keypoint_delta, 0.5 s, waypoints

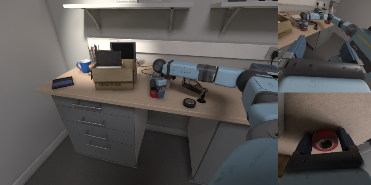R 110 416 665, -1 100 -1, 47 0 -88, 74. L -344 51 245, 92 8 38, 39 -13 -91, 94. Camera 1410, 0 53 85, 100 0 0

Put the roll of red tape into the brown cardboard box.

R500499500505500490495500509 L500500500
